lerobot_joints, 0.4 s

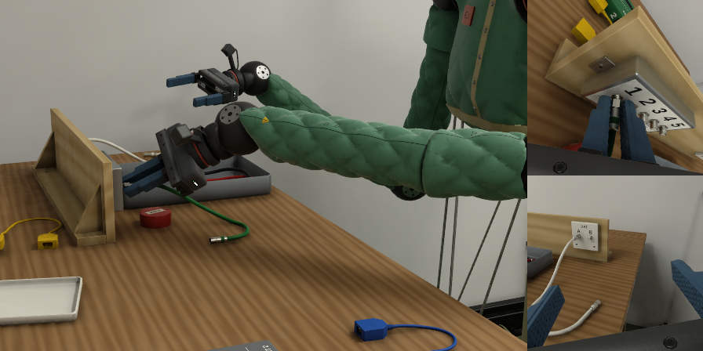R joints 1 16 14 124 57 -49 136, 725 -347 136, 91 41 -7, 41 -87 27, 110. L joints 51 54 -62 107 23 -43 -84, 896 269 81, 85 -23 -47, 13 -77 62, 12. Torso joints 642. Camera 976 1632 452, -21 -94 -25, -98 22 0
{"right_j1.pos": 1.1, "right_j2.pos": 15.9, "right_j3.pos": 14.3, "right_j4.pos": 124.3, "right_j5.pos": 56.8, "right_j6.pos": -48.8, "right_j7.pos": 135.7, "right_grip.pos": 100, "left_j1.pos": 50.5, "left_j2.pos": 53.6, "left_j3.pos": -61.7, "left_j4.pos": 107.0, "left_j5.pos": 23.3, "left_j6.pos": -42.8, "left_j7.pos": -83.9, "left_grip.pos": 11, "t1.pos": 641.5}

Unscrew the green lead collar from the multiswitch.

{"right_j1.pos": 1.0, "right_j2.pos": 15.8, "right_j3.pos": 14.4, "right_j4.pos": 124.5, "right_j5.pos": 56.8, "right_j6.pos": -48.8, "right_j7.pos": 135.7, "right_grip.pos": 100, "left_j1.pos": 43.8, "left_j2.pos": 54.3, "left_j3.pos": -55.9, "left_j4.pos": 106.6, "left_j5.pos": 19.7, "left_j6.pos": -30.6, "left_j7.pos": -71.0, "left_grip.pos": 0, "t1.pos": 641.9}
